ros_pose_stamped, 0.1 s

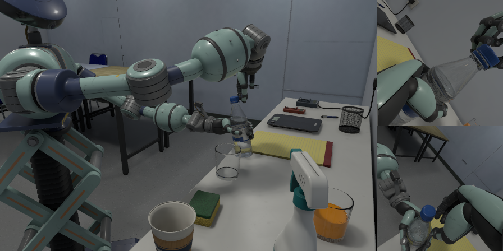R 691 -203 217, 3 1 -100, 31 95 2, 17, tips 15 31 124, 24 63 125, 6 62 125, -10 40 66. L 688 -229 106, 9 -100 0, -100 -9 0, 21, tips 13 -30 122, 21 -69 124, 4 -62 122, -11 -73 121. Camera 307 -1018 451, 22 91 -35, 97 -24 -2
right_pose: {position: {x: 0.6914, y: -0.2030, z: 0.2174}, orientation: {x: 0.157, y: 0.987, z: 0.007, w: 0.014}}
right_gripper: {position: 0.0166}
right_thumb: {thumb_x: 0.0154, thumb_y: 0.0313, thumb_z: 0.1240}
right_index: {index_x: 0.0236, index_y: 0.0635, index_z: 0.1251}
right_middle: {middle_x: 0.0063, middle_y: 0.0624, middle_z: 0.1254}
right_ring: {ring_x: -0.0100, ring_y: 0.0400, ring_z: 0.0657}
left_pose: {position: {x: 0.6876, y: -0.2295, z: 0.1064}, orientation: {x: 0.522, y: -0.477, z: 0.523, w: 0.477}}
left_gripper: {position: 0.0210}
left_thumb: {thumb_x: 0.0131, thumb_y: -0.0295, thumb_z: 0.1221}
left_index: {index_x: 0.0211, index_y: -0.0690, index_z: 0.1240}
left_middle: {middle_x: 0.0045, middle_y: -0.0621, middle_z: 0.1225}
left_ring: {ring_x: -0.0115, ring_y: -0.0731, ring_z: 0.1210}

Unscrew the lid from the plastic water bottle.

right_pose: {position: {x: 0.6923, y: -0.2031, z: 0.2168}, orientation: {x: 0.157, y: 0.988, z: 0.006, w: 0.014}}
right_gripper: {position: 0.0174}
right_thumb: {thumb_x: 0.0154, thumb_y: 0.0314, thumb_z: 0.1245}
right_index: {index_x: 0.0249, index_y: 0.0644, index_z: 0.1254}
right_middle: {middle_x: 0.0063, middle_y: 0.0622, middle_z: 0.1255}
left_pose: {position: {x: 0.6879, y: -0.2289, z: 0.1064}, orientation: {x: 0.522, y: -0.476, z: 0.523, w: 0.476}}
left_gripper: {position: 0.0060}
left_thumb: {thumb_x: 0.0175, thumb_y: -0.0453, thumb_z: 0.1182}
left_index: {index_x: 0.0205, index_y: -0.0665, index_z: 0.1236}
left_middle: {middle_x: 0.0049, middle_y: -0.0576, middle_z: 0.1208}
left_ring: {ring_x: -0.0123, ring_y: -0.0692, ring_z: 0.1207}
